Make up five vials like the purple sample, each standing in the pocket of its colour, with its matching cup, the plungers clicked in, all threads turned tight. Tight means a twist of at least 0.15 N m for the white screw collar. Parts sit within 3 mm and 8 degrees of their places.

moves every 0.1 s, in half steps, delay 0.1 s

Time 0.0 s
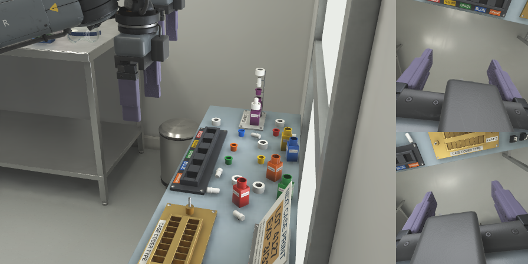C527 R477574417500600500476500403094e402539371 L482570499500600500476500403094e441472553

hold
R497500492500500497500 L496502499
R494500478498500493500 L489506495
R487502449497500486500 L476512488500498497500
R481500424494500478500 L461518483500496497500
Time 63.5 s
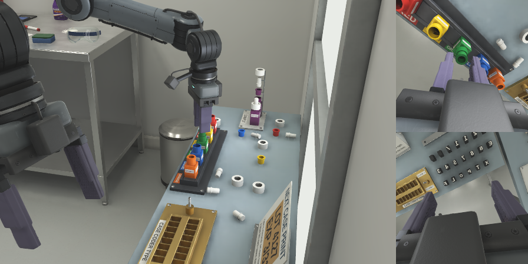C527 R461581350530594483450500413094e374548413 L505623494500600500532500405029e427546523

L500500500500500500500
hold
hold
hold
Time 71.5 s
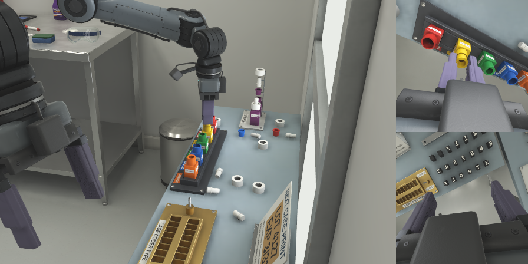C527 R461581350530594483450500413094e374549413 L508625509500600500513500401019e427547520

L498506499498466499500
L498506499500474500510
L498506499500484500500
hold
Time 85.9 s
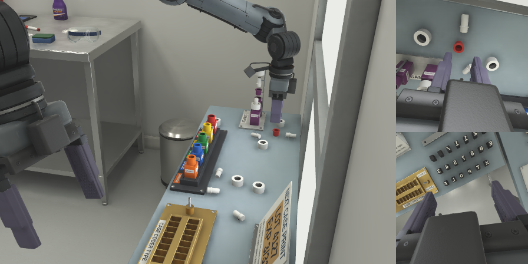C527 R461581350530594483450500413094e374548413 L560634527500600500475500403034e488537534

L503534504
L500520500
L500506500501500498500
hold
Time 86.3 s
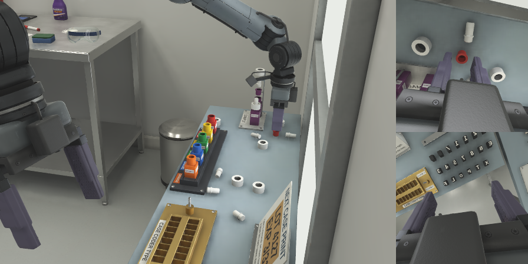C527 R461581350530594483450500413094e374548413 L561639528499600500476499403034e490536532

L498500499
L499500497
L498508499
L497516501
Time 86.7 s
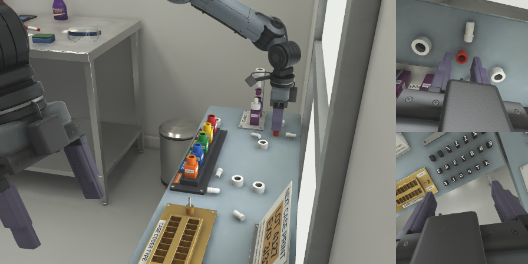C527 R461581350530594483450500413094e374548413 L561639528500600500476500403034e490536533

L498516499
L500514500
L500508500
hold
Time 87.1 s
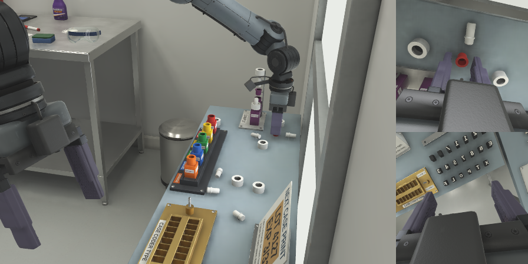C527 R461581350530594483450500413094e374548413 L560643528500600500476500403034e491536531

hold
L500500500500498500482
hold
L500500500500500500500
hold
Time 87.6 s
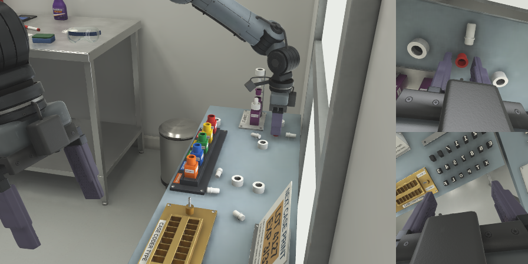C527 R461581350530594483450500413094e374548413 L560643528500600500477500403034e491536531

hold
hold
hold
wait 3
L500486500
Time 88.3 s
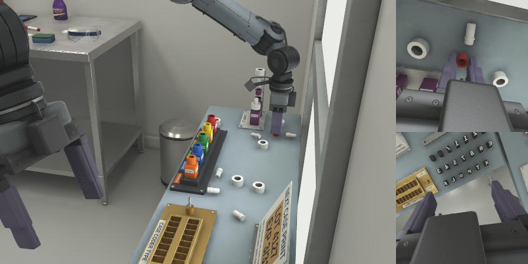C527 R461581350530594483450500413094e374548413 L560643528500600500476500403020e491536531

L498468499
L492446498
L481430497
L459428497
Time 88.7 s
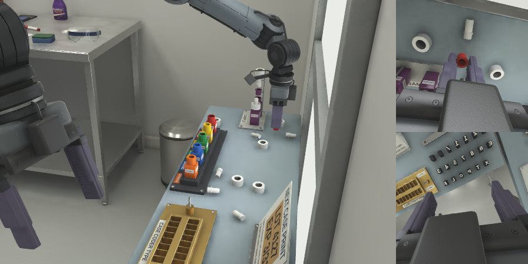C527 R461581350530594483450500413094e374548413 L560636527500600500476500403020e487537534

L436436494
L418450493
L411462494
L404474493
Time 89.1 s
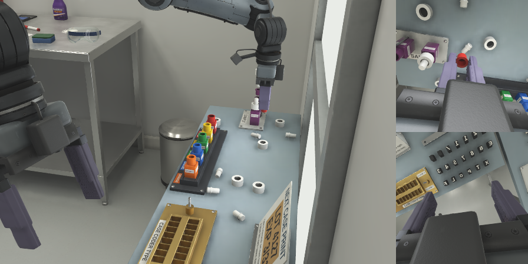C527 R461581350530594483450500413094e374548413 L547621526501600500476500403020e472542537

L404484493e425502526
L403496492e433478564
L402502494e433466576
L412514490e441464566
